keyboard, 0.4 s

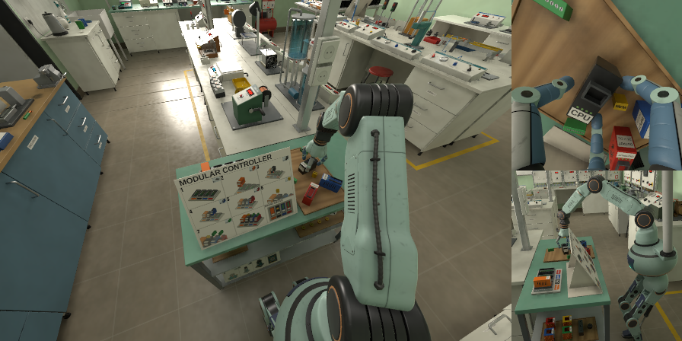R 272 669 598, -3 100 5, 54 6 -84, 70, tips 0 -43 147, 37 22 147, -37 22 147. Base. Camera 728, 0 77 64, 100 0 0

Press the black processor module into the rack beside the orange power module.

> f2 x1
